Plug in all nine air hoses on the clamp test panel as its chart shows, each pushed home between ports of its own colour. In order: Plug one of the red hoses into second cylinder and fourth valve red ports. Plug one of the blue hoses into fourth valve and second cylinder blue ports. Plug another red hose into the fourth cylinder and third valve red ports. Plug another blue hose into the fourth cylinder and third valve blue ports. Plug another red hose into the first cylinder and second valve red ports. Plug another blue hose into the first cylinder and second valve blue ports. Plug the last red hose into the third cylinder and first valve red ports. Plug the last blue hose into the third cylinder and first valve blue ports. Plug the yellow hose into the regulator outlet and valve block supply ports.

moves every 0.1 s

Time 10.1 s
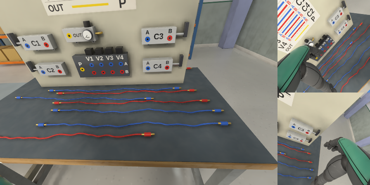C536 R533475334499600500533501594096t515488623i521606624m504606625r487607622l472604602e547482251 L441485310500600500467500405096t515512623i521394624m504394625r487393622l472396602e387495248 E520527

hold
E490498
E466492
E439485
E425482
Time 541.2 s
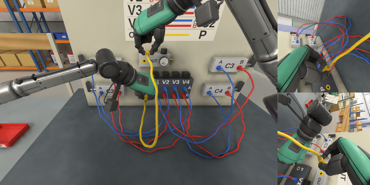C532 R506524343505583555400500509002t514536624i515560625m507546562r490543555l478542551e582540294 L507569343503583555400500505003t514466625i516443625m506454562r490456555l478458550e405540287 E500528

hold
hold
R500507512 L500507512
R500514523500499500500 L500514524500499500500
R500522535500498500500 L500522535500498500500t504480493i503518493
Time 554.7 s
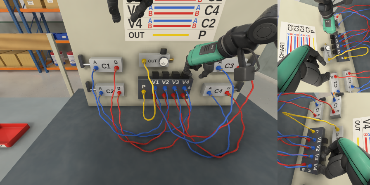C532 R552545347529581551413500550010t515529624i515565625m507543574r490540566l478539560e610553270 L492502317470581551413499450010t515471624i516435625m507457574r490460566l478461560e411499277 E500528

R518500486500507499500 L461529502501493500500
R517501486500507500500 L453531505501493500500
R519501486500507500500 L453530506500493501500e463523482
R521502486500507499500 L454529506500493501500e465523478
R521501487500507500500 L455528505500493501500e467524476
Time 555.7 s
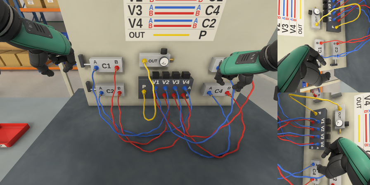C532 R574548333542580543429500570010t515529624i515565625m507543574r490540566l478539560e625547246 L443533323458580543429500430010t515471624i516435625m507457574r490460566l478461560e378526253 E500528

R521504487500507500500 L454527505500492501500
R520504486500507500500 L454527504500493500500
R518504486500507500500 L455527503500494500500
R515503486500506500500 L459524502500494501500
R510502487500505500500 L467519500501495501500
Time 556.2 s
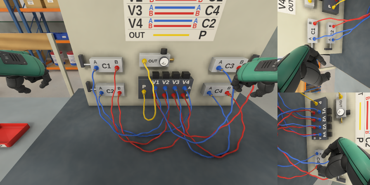C532 R583550326547579538437500578010t515529624i515565625m507543574r490540566l478539560e628533228 L420547324452579538438500422010t515471624i516435625m507457574r490460566l478461560e372535234 E500528

R506501490500504500500 L477513497501496500500
R503501493 L486508496500497500500
R501500497500501500500 L494504498
hold
R500500500
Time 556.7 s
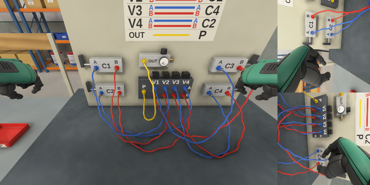C532 R584550323549579537440500580010t515529624i515565625m507543574r490540566l478539560e627528223 L415550323451579537440500420010t515471624i516435625m507457574r490460566l478461560e371537227 E500528

hold
hold
hold
hold
hold
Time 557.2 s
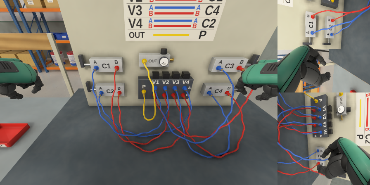C532 R584550323549579537440500580010t515529624i515565625m507543574r490540566l478539560e627528222 L415550323451579536440500420010t515471624i516435625m507457574r490460566l478461560e371537227 E500528

hold
hold
hold
hold
hold
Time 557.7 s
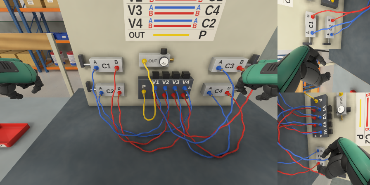C532 R584550323549579537440500580010t515529624i515565625m507543574r490540566l478539560e627528222 L415550323451579536440500420010t515471624i516435625m507457574r490460566l478461560e371537227 E500528

done
